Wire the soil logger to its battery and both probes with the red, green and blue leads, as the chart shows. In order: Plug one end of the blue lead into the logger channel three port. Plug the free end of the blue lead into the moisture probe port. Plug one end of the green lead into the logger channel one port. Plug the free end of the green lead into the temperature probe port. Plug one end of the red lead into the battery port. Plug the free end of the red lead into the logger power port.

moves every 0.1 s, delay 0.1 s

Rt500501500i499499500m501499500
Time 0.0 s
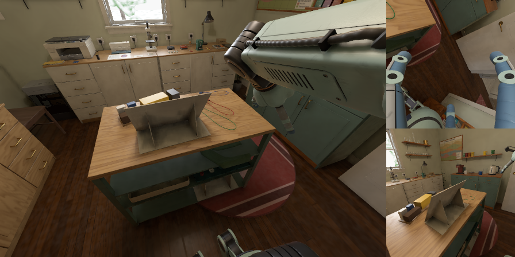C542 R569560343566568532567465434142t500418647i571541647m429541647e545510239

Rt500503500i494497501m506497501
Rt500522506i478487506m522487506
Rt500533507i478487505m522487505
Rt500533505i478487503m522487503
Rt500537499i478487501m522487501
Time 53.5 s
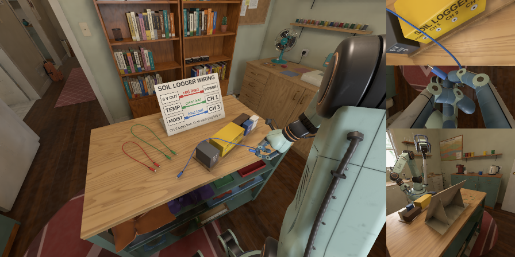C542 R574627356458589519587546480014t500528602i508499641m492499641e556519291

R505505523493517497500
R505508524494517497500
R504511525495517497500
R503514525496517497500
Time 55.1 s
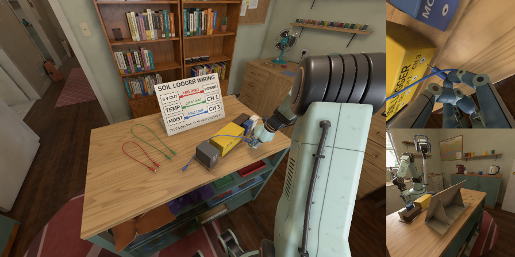C542 R577640379477594524565533432014t500528602i508499641m492499641e557527305

R495500504500504500500
R496501504
R497501504
R497500503
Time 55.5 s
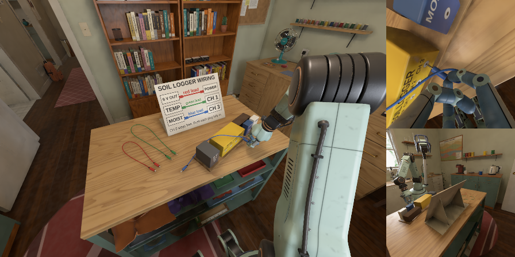C542 R576640381478594525563533429014t500528602i508499641m492499641e557527306

R497500503
hold
hold
hold
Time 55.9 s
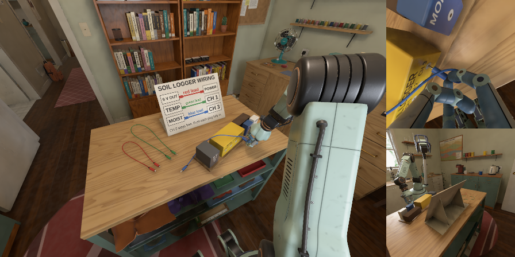C542 R575641382478594525563533429013t500528602i508499641m492499641e556528306

hold
R498499502
R496499504
R495499505
R495500505
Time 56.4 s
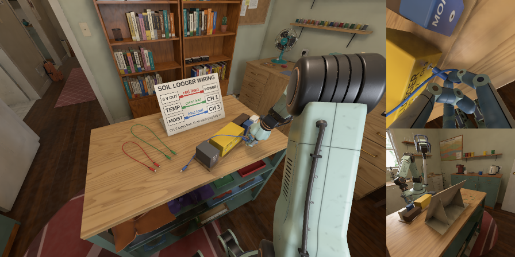C542 R574640382478594525563533429014t500528602i508499642m492500642e556528306

R495500505
R494499505
R494499506
R493500506
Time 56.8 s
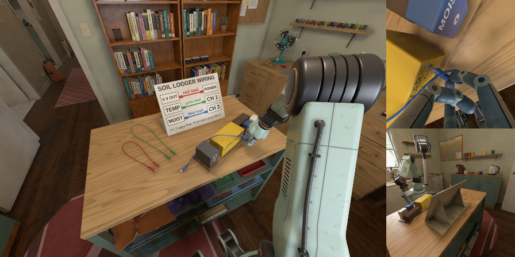C542 R573640384478594525563533429015t500528602i508503642m492504642e555528307

R493500507
R494500506
R494500505500500500500
R495501504
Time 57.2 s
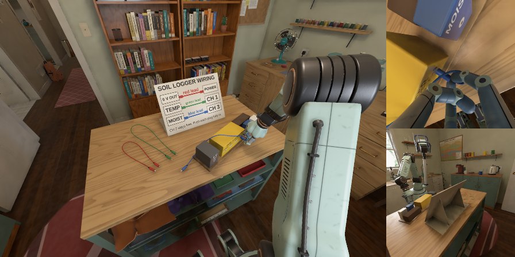C541 R571640385478594525563533429016t500528602i508505643m492506643e555528307

R498502502
R500502500
R501502498
R501502498
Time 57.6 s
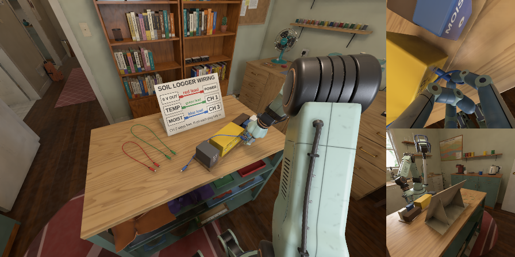C542 R572640385478594525562533429015t500528602i508504643m492505642e555528307

hold
R500501500
hold
R499501500
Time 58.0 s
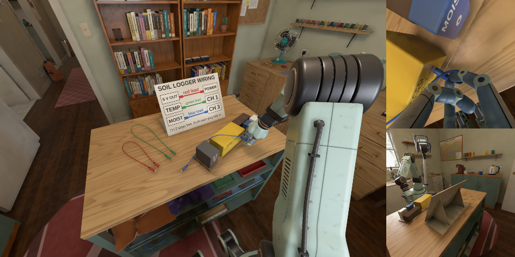C542 R573640384478594525563533429014t500528602i508500642m492502642e556528307

Rt500500499i500502499m500502499
Ri509505499m491505499
Ri509506499
Ri509506498m491505498
Rt500500501i509506503m493505503
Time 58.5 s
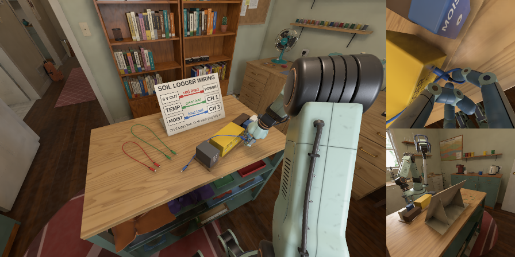C542 R573640384478594525563533429025t500528601i515505640m484506640e556528307

Ri504504505m498503505
Ri499502504m502501504
Ri498501503m503500503
Ri499501503m502500502
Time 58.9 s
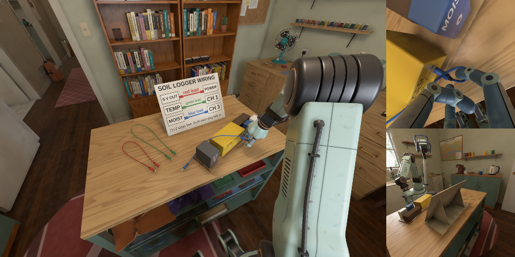C542 R573640384478594525563533429028t500528602i516508644m482509645e556528307

hold
hold
Ri501501501
hold
R501499500
